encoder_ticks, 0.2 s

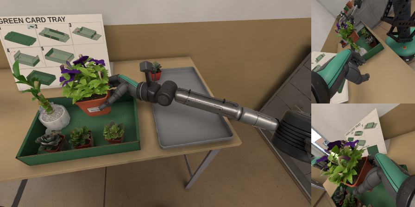R joints 59 37 -70 101 65 -14 73, 518 96 940, -14 94 -30, 99 15 0, 96, tips 14 -14 122, 20 103 125, 3 91 126, -12 91 122, -28 91 109. L joints 70 61 -38 53 105 -111 -96, 483 472 963, 0 -7 -100, 2 100 -7, 37, tips 15 -21 124, 21 -73 126, 4 -73 125, -12 -73 121, -27 -75 109. Torso joints 233. Base. Head -10 40. Camera 143 -14 1283, 66 -13 -74, -17 -98 2
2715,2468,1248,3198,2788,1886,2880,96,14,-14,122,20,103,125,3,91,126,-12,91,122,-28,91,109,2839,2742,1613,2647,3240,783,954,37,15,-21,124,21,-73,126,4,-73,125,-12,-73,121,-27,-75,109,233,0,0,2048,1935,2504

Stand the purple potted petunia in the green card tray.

2800,2433,1151,3132,3103,1919,2605,81,15,12,126,20,86,129,5,75,124,-12,92,122,-28,92,108,2838,2742,1613,2648,3241,784,954,37,15,-21,124,21,-72,126,4,-73,125,-12,-73,121,-27,-75,109,234,0,0,2048,1936,2504
